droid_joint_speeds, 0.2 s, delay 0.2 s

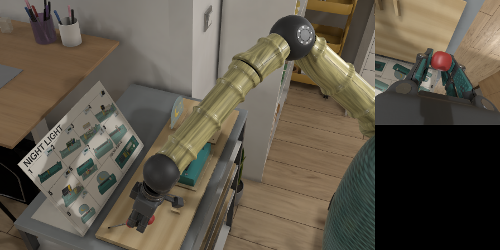R joints 134 -15 64 87 -59 -58 77, 621 387 135, 31 6 -95, -20 98 0, 31. Torso joints 517. Camera 174 845 1026, 41 -63 -66, -84 -54 0

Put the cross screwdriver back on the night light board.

[-0.32, -0.02, 0.01, -0.09, 0.18, -0.16, -0.14, 1.00, 0.004]
